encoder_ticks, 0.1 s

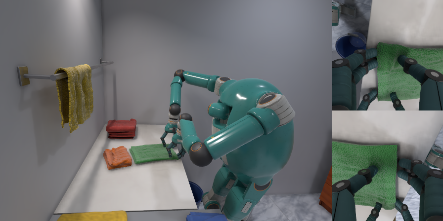R joints 93 67 -114 126 63 -44 -105, 356 -197 801, 12 14 -98, -97 -20 -15, 36, tips 0 -26 145, 12 27 145, -12 25 146. L joints 63 15 -68 104 -134 96 104, 335 -77 800, 16 -8 -98, 97 21 14, 34, tips 0 26 145, 12 -25 145, -12 -24 147. Torso joints 477. Base. Camera 518 855 1356, -12 -95 -29, -99 10 6
3109,2810,747,3479,2768,1549,858,36,0,-26,145,12,27,145,-12,25,146,2768,2214,1271,3235,522,3142,3236,34,0,26,145,12,-25,145,-12,-24,147,477,0,0,2048

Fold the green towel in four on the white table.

3087,2818,758,3488,2692,1553,903,29,0,-22,145,12,24,146,-12,21,146,2771,2216,1261,3237,502,3139,3239,26,0,22,145,12,-23,146,-12,-19,147,477,0,0,2048
